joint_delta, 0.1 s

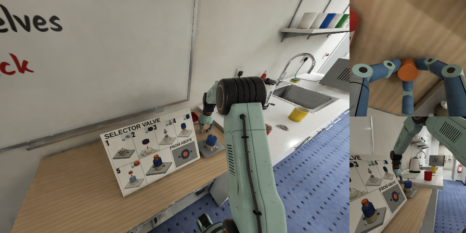R joints 33 33 87 7 53 148, 448 -299 17, -1 1 -100, -100 7 1, 26, tips 0 -20 146, 19 11 146, -18 10 146. Torso joints 230. Base. Camera 49 167 609, 67 -39 -63, -50 -86 0

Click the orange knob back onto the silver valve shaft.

R501493498499509500484t500516493i479487488m520488488
